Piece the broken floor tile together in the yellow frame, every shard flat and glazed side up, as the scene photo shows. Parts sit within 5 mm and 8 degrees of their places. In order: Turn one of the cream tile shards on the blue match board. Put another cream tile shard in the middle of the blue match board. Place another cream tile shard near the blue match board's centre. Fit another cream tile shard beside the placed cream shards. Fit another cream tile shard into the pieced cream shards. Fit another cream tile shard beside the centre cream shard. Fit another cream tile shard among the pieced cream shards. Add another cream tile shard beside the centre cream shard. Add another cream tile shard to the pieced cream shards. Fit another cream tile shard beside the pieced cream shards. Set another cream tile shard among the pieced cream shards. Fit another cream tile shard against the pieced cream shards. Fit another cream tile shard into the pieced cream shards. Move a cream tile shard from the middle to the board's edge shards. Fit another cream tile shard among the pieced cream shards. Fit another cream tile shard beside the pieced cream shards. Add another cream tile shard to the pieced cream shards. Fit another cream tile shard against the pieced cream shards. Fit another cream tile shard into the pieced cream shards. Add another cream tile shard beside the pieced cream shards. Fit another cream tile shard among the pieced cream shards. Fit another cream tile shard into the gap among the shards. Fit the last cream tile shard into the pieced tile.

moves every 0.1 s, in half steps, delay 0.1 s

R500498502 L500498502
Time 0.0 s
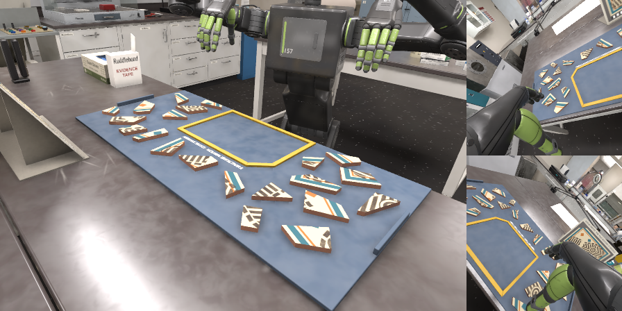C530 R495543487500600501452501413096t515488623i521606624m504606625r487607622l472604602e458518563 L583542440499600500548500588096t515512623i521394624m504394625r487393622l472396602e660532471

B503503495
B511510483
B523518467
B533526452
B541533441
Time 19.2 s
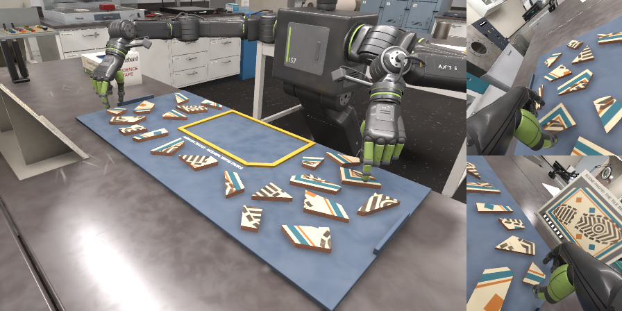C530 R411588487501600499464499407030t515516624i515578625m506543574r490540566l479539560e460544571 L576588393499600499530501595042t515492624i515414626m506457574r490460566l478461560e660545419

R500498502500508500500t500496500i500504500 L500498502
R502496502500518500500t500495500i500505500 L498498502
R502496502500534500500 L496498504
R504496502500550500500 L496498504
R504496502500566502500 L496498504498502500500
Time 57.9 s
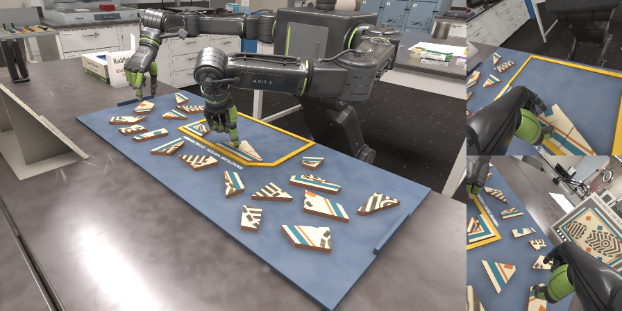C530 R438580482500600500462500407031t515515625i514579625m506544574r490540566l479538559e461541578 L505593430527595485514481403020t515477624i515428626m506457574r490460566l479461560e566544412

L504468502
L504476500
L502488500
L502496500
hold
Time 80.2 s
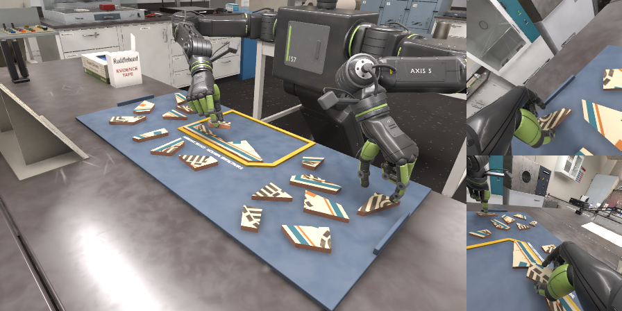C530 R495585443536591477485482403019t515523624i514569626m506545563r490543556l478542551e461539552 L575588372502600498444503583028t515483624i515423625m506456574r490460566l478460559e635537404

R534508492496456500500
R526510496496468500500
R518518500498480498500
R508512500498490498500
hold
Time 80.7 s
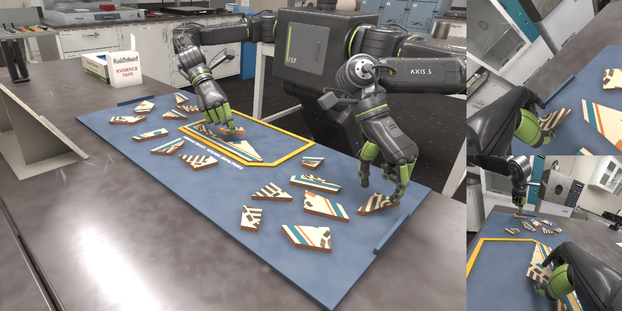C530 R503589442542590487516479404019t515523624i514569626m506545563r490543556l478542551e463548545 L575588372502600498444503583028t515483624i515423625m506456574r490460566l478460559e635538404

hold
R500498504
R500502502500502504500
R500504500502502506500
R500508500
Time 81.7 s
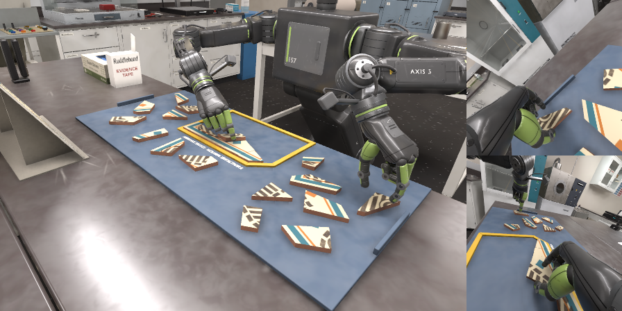C530 R503593441540591488516480403019t515523624i514569626m506545563r490543556l478542551e463550544 L575588372502600498444503583028t515483624i515423625m506456574r490460566l478460559e635538404

R500498500t500512498m500500499
hold
hold
Rt500510498i502490498
Rt500503499i500497499
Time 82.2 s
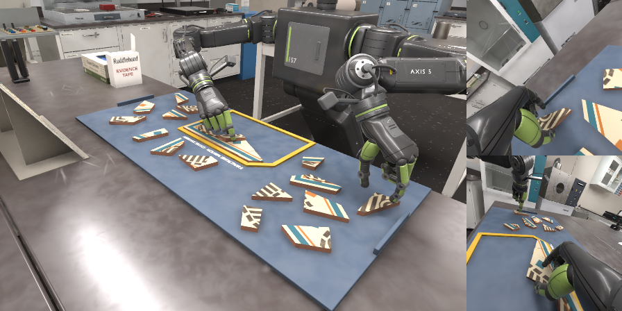C530 R503593441540591488516480403020t515522625i514569626m506545562r490543556l478542551e463550543 L575588372502600498444503583028t515483624i515423625m506456574r490460566l478460559e635538404

Rt501499500i500501500
Rt501497500i500503500
Rt500495500i500505500
Rt500495500i500506500m500499505r500498504l501498503
Rt500498500i500504500m500499506r500499504l500499503
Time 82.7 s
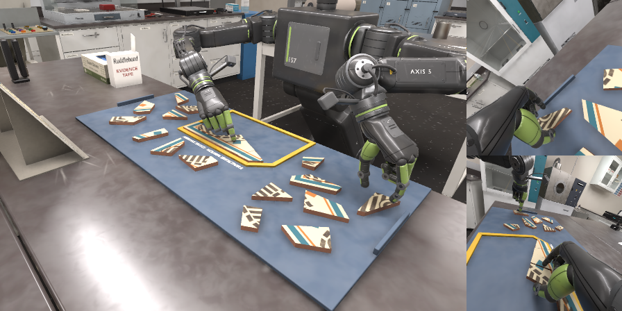C530 R503593441540591488516480403026t515518624i514574626m506545563r490543556l478542551e463550543 L575588372502600498444503583028t515483624i515423625m506456574r490460566l478460559e635538404

Rm500500506r500498507l500498505
Rt500501500i501500500m500500506l500499503
Rm500500506r500499505
R502498500r500500502l500500502
R502498496r500500502
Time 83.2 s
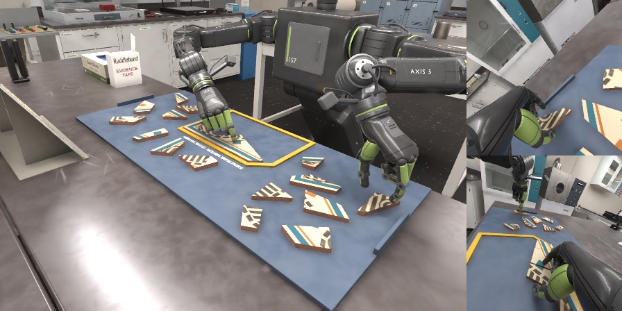C530 R503593441540591488516480403027t515518624i515576626m506544573r490540565l478540557e463550543 L575588372502600498444503583028t515483624i515423625m506456574r490460566l478460559e635538404

R502498492
R500498494l501500501
Rl501500501
hold
hold
R500488504
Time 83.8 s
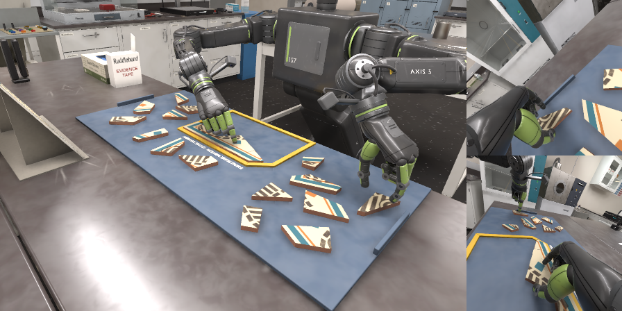C530 R503593439540591488516480403027t515518624i515576626m506544574r490540566l479540559e464550542 L575588372502600498444503583028t515483624i515423625m506456574r490460566l478460559e635538404

R500478506t499501500
R500470506
R500468504
R502478504
Re500490496
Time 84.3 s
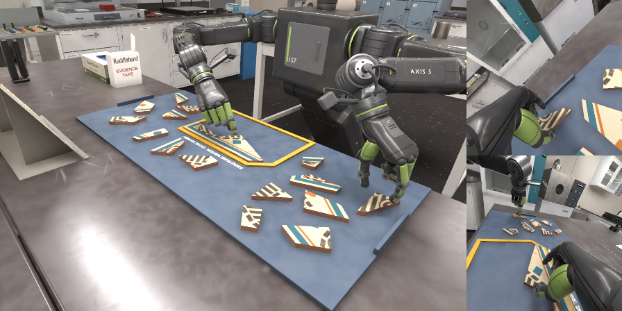C530 R503587439540591488516480403026t515518624i515576626m506544574r490540566l479540559e464548542 L575588372502600498444503583028t515483624i515423625m506456574r490460566l478460559e635538404

R500498502
hold
hold
hold
R496482514502502502500t501491500i500508500
R488466528502502504500
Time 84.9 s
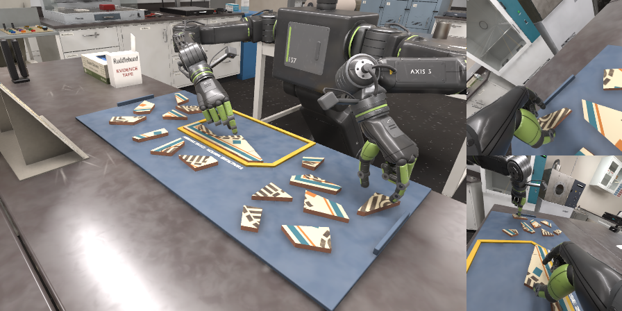C530 R503587439540591488516480403026t515519624i515576626m506544574r490540566l479540559e463546542 L575588372502600498444503583028t515483624i515423625m506456574r490460566l478460559e635538404

R476466548502500510500t500493500
R464476570504500514500
R453484588506500518500e487470576 Le498500500
R449492598506500520500e491474588
R445496602506500522500e499480592
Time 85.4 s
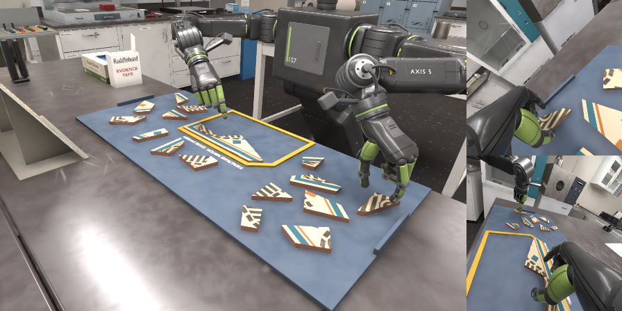C530 R495580454530595491517485403039t515510625i515584626m506544574r490540566l479540559e460539556 L575588372502600498444503583028t515483624i515423625m506456574r490460566l478460559e635538404

R445498602506500522500e503486592 Le500504502
R447500604508500520500e511490592
R447496600506500520500 L500494502e500492500
R453512590508500518500 Le498498498
R459518576506500516500e518512560
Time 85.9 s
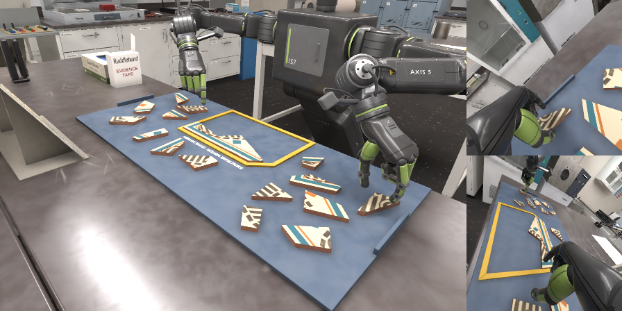C530 R480580480512599495519493402039t515510625i515584626m506544574r490540566l479540559e463535583 L575588372502600498444503583028t515483624i515423625m506456574r490460566l478460559e635538404

R472534554504500512500e514522542
R482538532502500508500e510514528
R494524514
R500506506
hold
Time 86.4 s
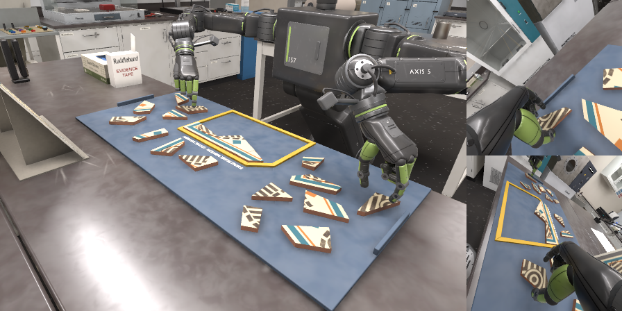C530 R472588495501600498519498402039t515510625i515584626m506544574r490540566l479540559e466538594 L575588372502600498444503583028t515483624i515423625m506456574r490460566l478460559e635538404

hold
R500508500
R500518498500500502500
R500522500
R502520500
